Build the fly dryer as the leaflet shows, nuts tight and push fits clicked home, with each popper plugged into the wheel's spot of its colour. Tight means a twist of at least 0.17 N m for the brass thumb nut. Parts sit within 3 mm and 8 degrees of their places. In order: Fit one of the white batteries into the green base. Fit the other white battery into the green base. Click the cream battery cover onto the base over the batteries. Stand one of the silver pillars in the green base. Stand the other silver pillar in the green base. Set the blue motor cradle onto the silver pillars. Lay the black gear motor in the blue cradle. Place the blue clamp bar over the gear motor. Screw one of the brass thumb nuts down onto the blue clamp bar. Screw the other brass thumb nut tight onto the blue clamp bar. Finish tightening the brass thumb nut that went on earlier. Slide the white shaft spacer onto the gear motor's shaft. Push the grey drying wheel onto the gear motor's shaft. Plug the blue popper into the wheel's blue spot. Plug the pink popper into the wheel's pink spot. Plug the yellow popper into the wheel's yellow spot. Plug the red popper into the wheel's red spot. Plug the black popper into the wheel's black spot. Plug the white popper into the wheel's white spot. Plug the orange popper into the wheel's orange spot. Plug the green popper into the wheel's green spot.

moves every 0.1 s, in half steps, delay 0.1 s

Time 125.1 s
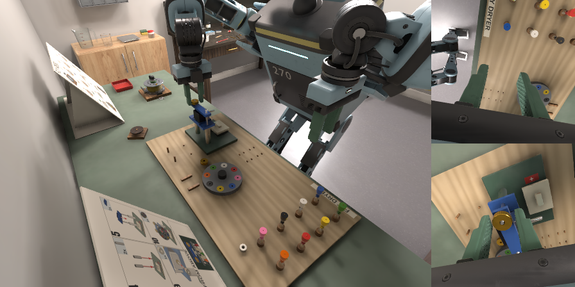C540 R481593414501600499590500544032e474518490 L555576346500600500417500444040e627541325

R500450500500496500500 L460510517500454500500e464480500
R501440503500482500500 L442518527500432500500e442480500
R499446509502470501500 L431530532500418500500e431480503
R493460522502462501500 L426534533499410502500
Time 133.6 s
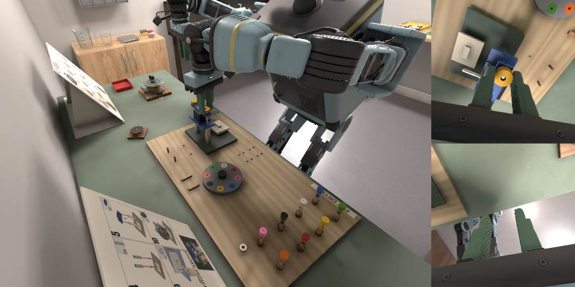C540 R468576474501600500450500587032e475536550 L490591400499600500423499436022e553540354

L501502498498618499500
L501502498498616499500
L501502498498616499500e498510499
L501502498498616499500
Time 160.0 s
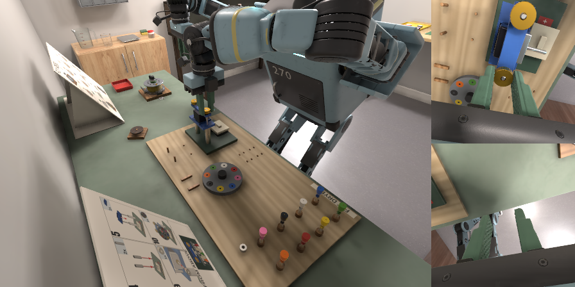C540 R468576474501600500450500587032e475536550 L490592400500600500581500558024e555527358

L502500501500564500500
L502500501500592500500
L502500501500608500500e499518490
L502500501500614500500
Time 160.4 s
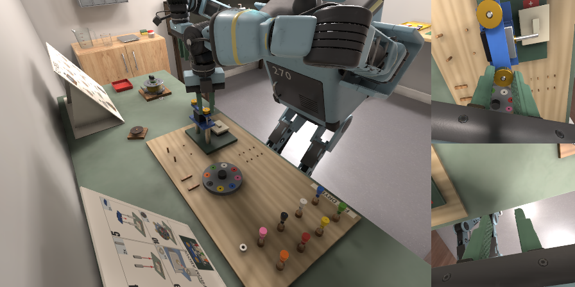C540 R468576474501600500450500587032e475536550 L490592400499600500600501507024e554530357

L502500501500616500500
L502500501500616500500e497518493
L502500501498616499500
L503500499498614499500
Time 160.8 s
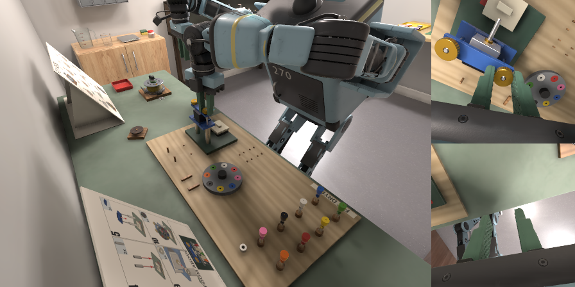C540 R468576474501600500450500587032e475536550 L490592400499600500570500428024e554534355

L503500499499614497500e498516496
L503500499499614497500
L503500499498614499500
L503498499498614499500e501512496
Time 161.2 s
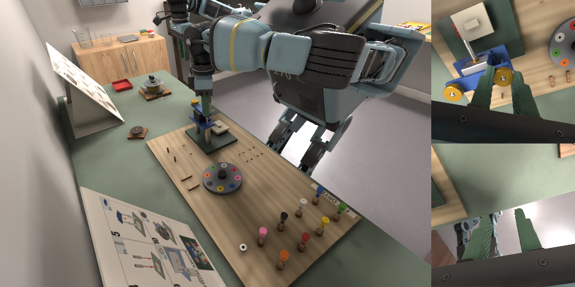C540 R468576474501600500450500587032e475536550 L490592400499600500491500400024e553538354

L503498499498614499500
L500500500500614500500e499510497
L500500500500614500492
L500500500498614499500
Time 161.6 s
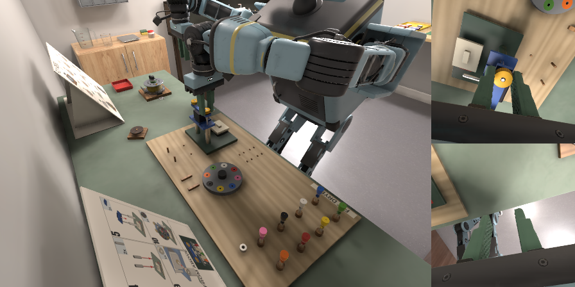C540 R468576474501600500450500587032e475536550 L490592400499600500418499443022e553541354

L502498501498614499500e497508501
L502498501500614500500
L502498501501614498500
L502498501498614499500e497510501
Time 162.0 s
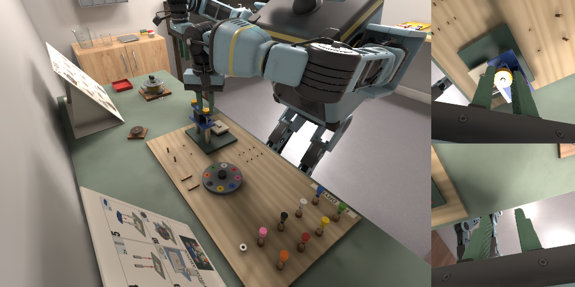C540 R468576474501600500450500587032e475536550 L490592400499600500403499525022e552543353

L502498501498616499500
L502498501498618499500e501506498
L503500499500618500500
L501500498500616500500
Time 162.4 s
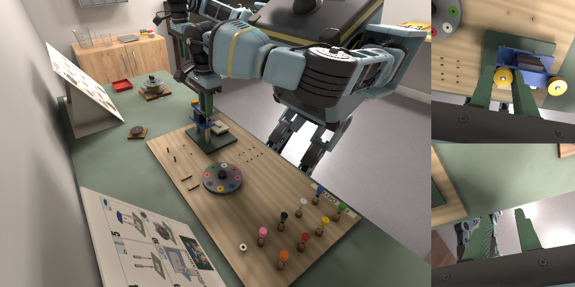C540 R468576474501600500450500587032e475536550 L490592400499600500457500590024e552546353

L501500498498614499500e496506502
L500500500498616499500
L500500500498590499500
L500500500500542500500
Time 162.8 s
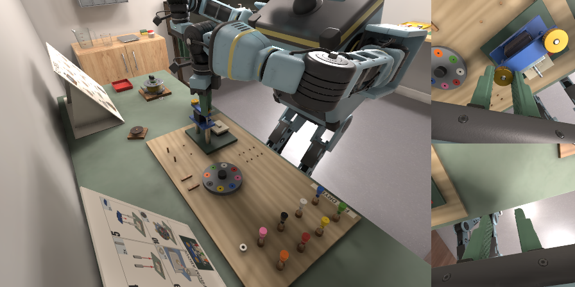C540 R468576474501600500450500587032e475536550 L490592400499600499538501592024e551548353

hold
hold
L500500500500476500509e499494502
L500500500500450500500
